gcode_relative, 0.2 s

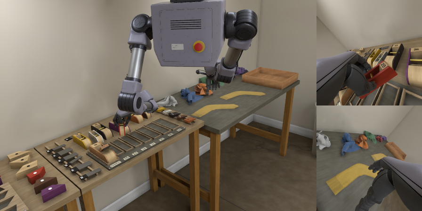R 628 -9 1017, -6 4 -100, 99 -11 -6, 96, tips 15 -12 123, 26 105 124, 5 106 125, -16 106 122, -40 102 103. L 129 439 971, -2 24 -97, 38 -89 -23, 28, tips 15 -26 124, 22 -69 125, 5 -69 124, -12 -42 56, -28 -40 51. Base. Camera -1220 -233 1698, 88 29 -39, 28 -96 -6

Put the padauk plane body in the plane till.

T2 G91 G1 X-25.8 Y4.3 Z-7.6 A0.1 B-0.1 C8.4 S13.3
